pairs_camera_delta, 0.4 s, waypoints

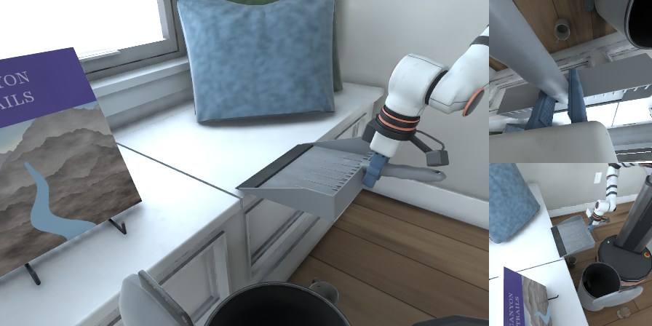R 249 32 634, -11 79 60, -64 41 -65, 24. Camera 925, -5 -86 -50

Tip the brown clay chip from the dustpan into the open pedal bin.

position x=+6 y=+0 z=-5 rotation rx=+0.0 ry=+0.3 rz=-0.6 grip=-24
